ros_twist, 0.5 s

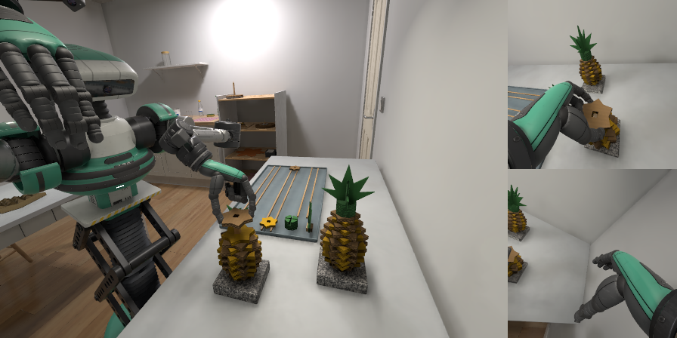R 548 -248 429, 0 0 -100, 100 0 0, 96, tips 15 -12 123, 21 106 124, 4 106 125, -13 107 122, -28 104 102. L 584 -6 192, 30 -27 -91, -69 -73 -1, 34, tips 15 -13 124, 15 -80 126, 6 -45 62, -10 -42 56, -22 -42 50. Base. Camera 887 -351 468, -54 76 -35, 83 56 -7

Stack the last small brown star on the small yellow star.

right_twist: {linear: {x: 0.000, y: 0.000, z: 0.000}, angular: {x: 0.00, y: 0.00, z: 0.00}}
right_gripper: {position: 0.096}
right_thumb: {thumb_x: 0.000, thumb_y: 0.000, thumb_z: 0.000}
right_index: {index_x: 0.000, index_y: 0.000, index_z: 0.000}
right_middle: {middle_x: 0.000, middle_y: 0.000, middle_z: 0.000}
right_ring: {ring_x: 0.000, ring_y: 0.000, ring_z: 0.000}
right_little: {little_x: 0.000, little_y: 0.000, little_z: 0.000}
left_twist: {linear: {x: -0.001, y: 0.000, z: -0.055}, angular: {x: 0.00, y: 0.00, z: 0.00}}
left_gripper: {position: 0.019}
left_thumb: {thumb_x: -0.001, thumb_y: 0.019, thumb_z: 0.002}
left_index: {index_x: -0.002, index_y: -0.018, index_z: 0.002}
left_middle: {middle_x: 0.000, middle_y: 0.000, middle_z: 0.000}
left_ring: {ring_x: 0.000, ring_y: -0.003, ring_z: -0.001}
left_little: {little_x: 0.000, little_y: 0.000, little_z: 0.000}
cmd_vel: {linear: {x: 0.000, y: 0.000}, angular: {z: 0.000}}
